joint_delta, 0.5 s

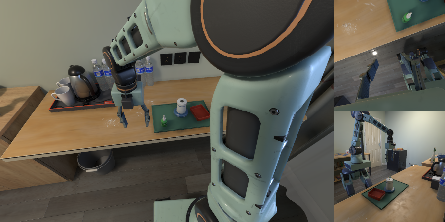R joints -22 11 14 111 -3 59 37, 374 236 200, 0 0 -100, 0 -100 0, 78. Torso joints 262. Camera 0 130 649, 69 -4 -72, -6 -100 0

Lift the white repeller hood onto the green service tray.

R599558448433498507349500
